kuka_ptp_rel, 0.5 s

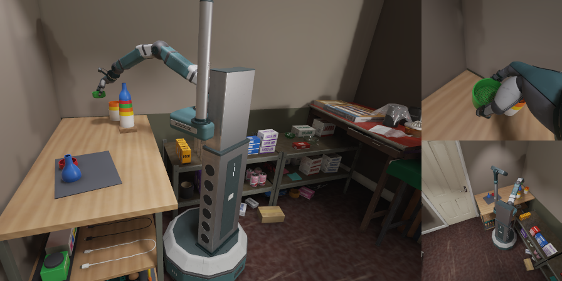R joints -13 54 63 17 44, 820 211 1030, 17 47 -87, 94 -35 -1, 76, tips 14 3 125, 21 95 127, 4 92 126. Torso joints 679. Base. Camera -735 936 1403, 57 -72 -40, -76 -64 6

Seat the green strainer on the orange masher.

PTP_REL {A1 7.62, A2 8.15, A3 -12.57, A4 4.20, A5 0.26}
GRIP(60.5)
